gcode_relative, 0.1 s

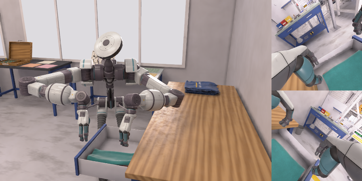R 718 -151 863, 9 1 -100, 99 -5 9, 43, tips 21 26 153, 30 90 154, 6 90 154. L 793 101 863, -13 5 -99, -93 33 14, 43, tips 21 -26 153, 30 -89 154, 6 -89 155. Base. Camera 2015 41 1587, -95 9 -31, 10 99 0

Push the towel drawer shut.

T1 G91 G1 X-1.5 Y-8.1 Z3.7 A0.1 B-2.0 C2.5 S43.1
T2 G91 G1 X-1.3 Y0.8 Z5.6 A-0.2 B-0.2 C0.2 S42.4
